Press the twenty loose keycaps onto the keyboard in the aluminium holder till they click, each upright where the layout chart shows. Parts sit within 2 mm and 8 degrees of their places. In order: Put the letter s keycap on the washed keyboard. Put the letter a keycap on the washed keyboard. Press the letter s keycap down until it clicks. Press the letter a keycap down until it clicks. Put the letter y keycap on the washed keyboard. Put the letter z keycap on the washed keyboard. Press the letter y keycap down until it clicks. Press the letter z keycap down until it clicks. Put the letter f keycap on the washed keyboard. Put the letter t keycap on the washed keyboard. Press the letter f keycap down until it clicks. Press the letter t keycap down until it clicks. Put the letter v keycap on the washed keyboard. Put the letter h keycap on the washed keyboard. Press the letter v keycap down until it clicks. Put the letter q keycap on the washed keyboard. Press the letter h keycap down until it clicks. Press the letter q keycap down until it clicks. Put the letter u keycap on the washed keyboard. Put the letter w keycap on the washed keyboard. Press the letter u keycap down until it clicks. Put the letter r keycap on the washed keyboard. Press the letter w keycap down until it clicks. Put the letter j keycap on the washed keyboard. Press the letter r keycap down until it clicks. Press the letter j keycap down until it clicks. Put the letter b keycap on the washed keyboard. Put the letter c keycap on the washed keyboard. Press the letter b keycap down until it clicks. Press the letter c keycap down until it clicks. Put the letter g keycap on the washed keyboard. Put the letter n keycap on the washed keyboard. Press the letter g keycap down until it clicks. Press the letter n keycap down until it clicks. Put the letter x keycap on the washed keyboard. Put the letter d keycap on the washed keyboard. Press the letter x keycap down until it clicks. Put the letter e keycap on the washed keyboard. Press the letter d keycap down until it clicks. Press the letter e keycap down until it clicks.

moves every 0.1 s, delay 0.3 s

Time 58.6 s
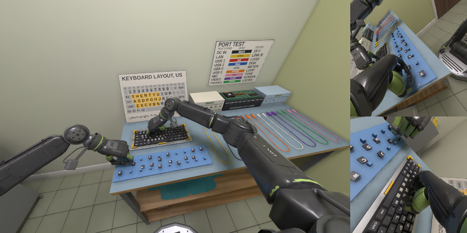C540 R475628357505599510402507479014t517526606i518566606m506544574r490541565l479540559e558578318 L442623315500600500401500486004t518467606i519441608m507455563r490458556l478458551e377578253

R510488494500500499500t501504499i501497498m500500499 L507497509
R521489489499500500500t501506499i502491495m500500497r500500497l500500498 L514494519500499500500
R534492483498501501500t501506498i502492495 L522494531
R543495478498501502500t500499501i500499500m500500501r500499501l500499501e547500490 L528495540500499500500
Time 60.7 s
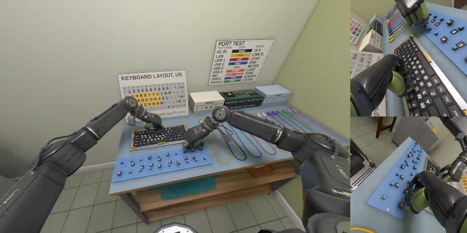C540 R523624332500600500402500481012t518528607i517566608m506544574r490540566l479539559e606576296 L472624361500600500402500481004t518467606i519441608m507455563r490458556l478458551e419576291

Lt499494497i501507497r500499499
hold
hold
hold
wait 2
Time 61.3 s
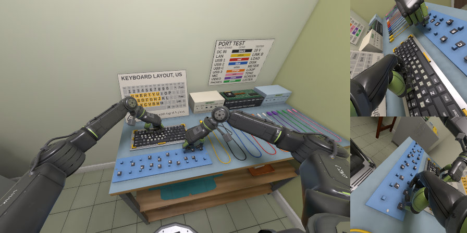C540 R522624332500600500402500481012t518528607i517566608m506544574r490540566l479539559e606576296 L472624361500600500402500481004t517467607i519441608m507455563r490457556l478458551e419576291

R500501499500501500500 L499501498500497500500
R500504500500502500500 L500503498500495500500
R500506499 L499504498
R500506499t500505500i501495500 L499503498t501496498i501506497
R499503499 Lt500499499i500502499
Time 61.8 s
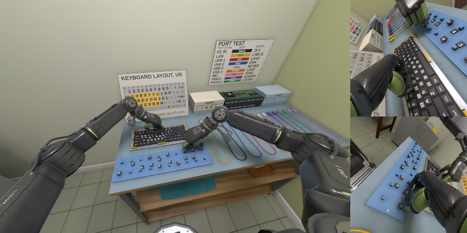C540 R522624332500600500402500481012t518528607i517566608m506544574r490540566l479539559e606577296 L472624361500600500402500479004t517467607i519441608m507455563r490457556l478458551e418577291

R499501499i501495500e500497501 L500500499t500501500i500499500
Rt500502500i500495500 Lt500504501i500496500
Ri500495500 Lt500506501i500494500
Rt500498499i500499499 L499497499t500506501i499490500m500501505r500502504l501502503
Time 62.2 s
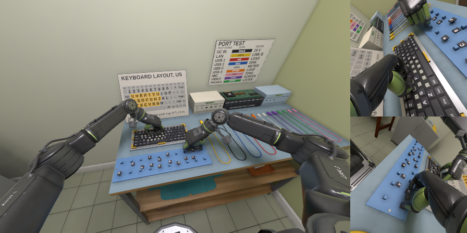C540 R522627332500600500402500482006t518532607i518562608m506544574r490540566l479539559e606577296 L472626361500600500403500477004t517467607i519441608m507455563r490457556l478458551e418578290

Rt500500498i500497498m500500499r500500499 L499495499t500503499i498491500m500500506r500501504l500501503
Rt501503498i501495497m500500497r500500497l500500497 L500495499i498496500m500500506r500502507l500502505
Rt500505498i501494497 Li499501500m500500505r500501504l500501503
Rm500500497r500500497 Li500502500m500501505r500500503
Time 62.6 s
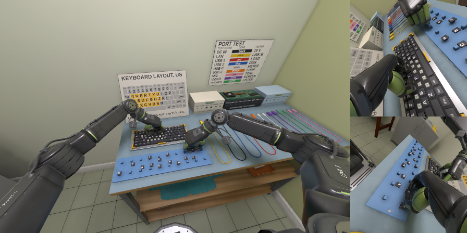C540 R522627332500600500402500482004t517532607i518559609m507544574r490540566l479539559e606577296 L472626361500600500403500477013t517473608i518435608m507455564r490458557l478459552e418578290

Rt500505498i501492497m500500497r500500497l501500498 Lr500500502l501500502
Rm500500497l501501498 L497499498r500500502
R500498499m500500497r500500497l501501498 L488498497504500505500r500500502
R500497499m500500497l500500498 L480497496507500510500r500500502l500500502
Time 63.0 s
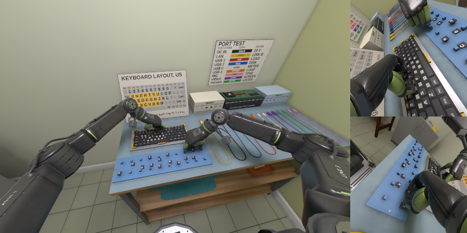C540 R522627332500600500402500482004t518533606i518559608m507544571r490540563l479539557e606577296 L472625361500600500403500477015t517474606i517432608m507456572r490459563l478460556e418577290

R500496499m500500497r500501497l500500498 L484500496505500508500
R500494499 L494505498
R499492499t501504499i501496499m500501497l500501498 L499507499e502501501
R499492499r499501499 L499508499e502500501
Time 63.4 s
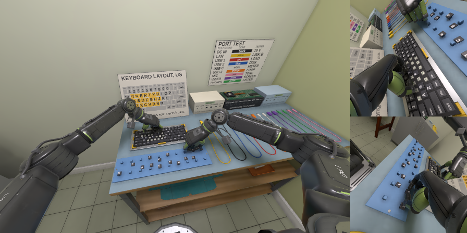C540 R522627332500600500402500482004t517533606i518559609m507544567r490540560l479540554e606577296 L467624360492600505403493477015t517474606i517432608m507456574r490459565l479461559e413576288

R499495499t500501502i500499502m499500510r500499509l500498507 L498509498
R499498500t499502502r500499509l500498508 L497508498
R499499500t499503501 L499499500500500500500i499498503
R499499499t500504500 Li499497504
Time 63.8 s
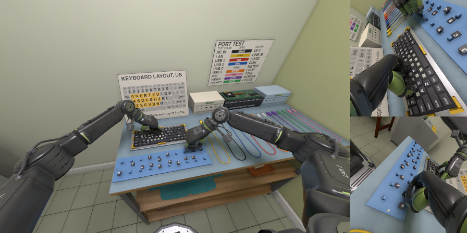C540 R522625332500600500402500482000t518539604i520551606m507545563r490541557l479541552e606576297 L466626361490599507403492476014t517474606i518434606m507456574r490459566l479461560e412576288

Rt500501499i500498499
Rt501504497i501495497m500500498r500500498l501500498
Rt501506496i501493496m500500497r500500497
Rt501505497i501494497m500500497r500500497l501501497 Li499497502
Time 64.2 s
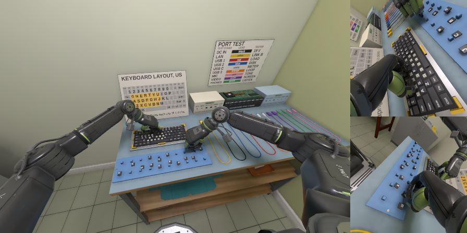C540 R522624332500600500402500482000t517540607i519552608m506544574r490540566l478539560e606576296 L466626361491599507403493477014t517474606i517434607m507456574r490459566l479461560e412576288

Rt500502499i500498499m500500497r500500497l501500497 L499502498
Rt500501499m500500497r500500497l500500498 L499503497499500501500
Ri500499499m500500497l500501498 L498506496498500502500i499497502
Rr500501499 L498509496
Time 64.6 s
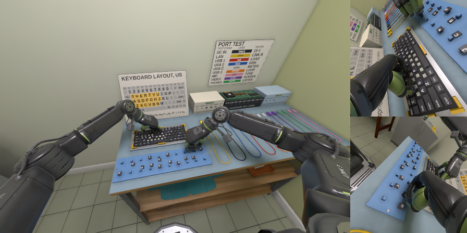C540 R522624332500600500402500482000t517540606i519550607m506544571r490540563l479539557e606576296 L466625361491599508403493477014t517474606i517433608m507456574r490459566l479461560e412576288

L498512497
L498514497i499497503
Rm500500501 L497513496
Li499496504
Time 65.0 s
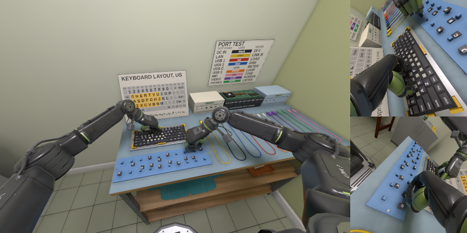C540 R522624332500600500402500482000t517539606i519551607m506544568r490540561l479540554e606576296 L466626361490599507403492476014t517474606i517433607m507456574r490459566l479461560e412576288

Li499495505
hold
hold
Rt500499500i500501500m500500501r499500501l500500501
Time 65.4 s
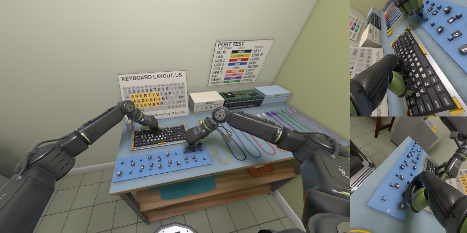C540 R522625332500600500402500482000t517539606i519551607m506544568r491541561l479540554e606576297 L466626361491599507403493476014t517474606i518433606m507456574r490459566l479461560e412577289

Rt500494500i499508500m500500502r499500502l500500502 Li498495506
Rt500489501i498514500m500500502r500501503
Rt500490501i498513501m500500502r500501503l500500502 Li498494506
Rm500500502r500500502
Rt500498500m500500502r500500502l500500502
Ri500501500m500500503r500499501 Li498493506
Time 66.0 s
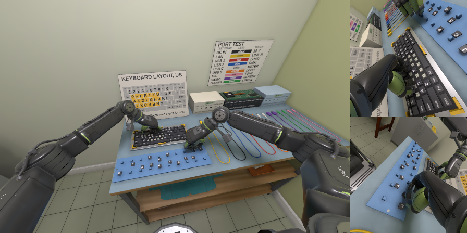C540 R522624332500600500402500482003t517534606i518559607m506544570r490541563l479540556e606576297 L466626361491599507403493476014t517474606i517434607m507456574r490459566l479461560e412577289

Rr500499501l500499501
Ri500499500r500499501
Rl500499501
Li498492506
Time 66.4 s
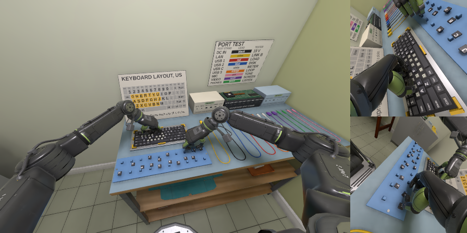C540 R522625332500600500402500482012t517528607i517567608m506544573r490541565l478540558e606576297 L466626361491599507403493476014t517474606i517433607m507456574r490459566l479461560e412577289

Rl501500501
Ri500500499
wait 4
Li498491506
hold
hold
R499500501
hold
R500499500 Li498491506
hold
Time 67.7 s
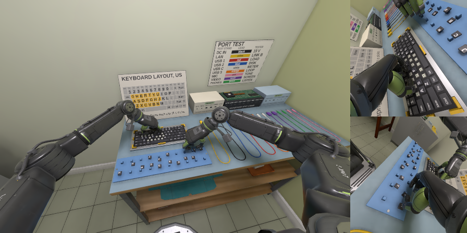C540 R522624332500600500402500482012t517528607i517566608m506544574r490540566l479539560e606576297 L466626361491599507403493476014t517474606i517433607m507456574r490459566l479461560e412577289

hold
Li498490506
R499500500500501500500 L498512497
R499499500500508500500 L498504497
R500499499500516500500 L499495497498500501500
R502499499500524500500 L500495498496500496500
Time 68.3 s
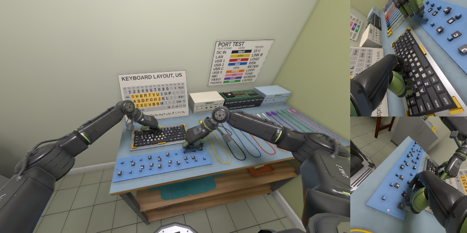C540 R522624333500600500402500482012t517528607i517566608m506544574r490540566l479539560e606576297 L466626361491599507403493476014t517474606i517433608m507456574r490459566l479461560e412577289

R502499499500531500500 L500497499494500491500
R502499498501534500500 L499499499495500493500i500499500
R501499498501535500500 Li501505497
R501499498500536500500 Li501508495
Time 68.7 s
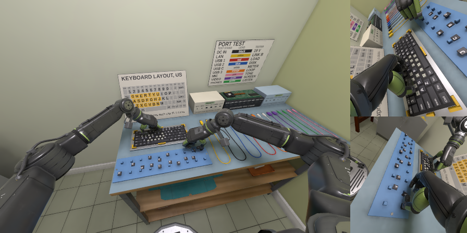C540 R523624332501600500401501511012t517528607i517566608m506544574r490540566l479539560e610575293 L466624360495600503403496477018t517474606i516425613m507456574r490459566l479461560e413576288

R501499498500536500500 Li501507496
R501499499501536501500
R501499499501536501500
R501499499501536500500
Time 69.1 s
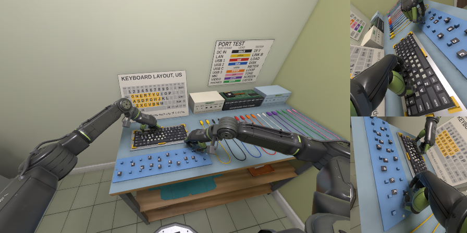C540 R524625332501600499420501560012t517528607i517566608m506544574r490540566l479539560e613574289 L466624360500600499403499477016t517474606i517430609m507456574r490459566l479461560e414577289

R501499499500535500500e481514514
R501499498500532500500
R501499498500527500500
R500499498500520499500
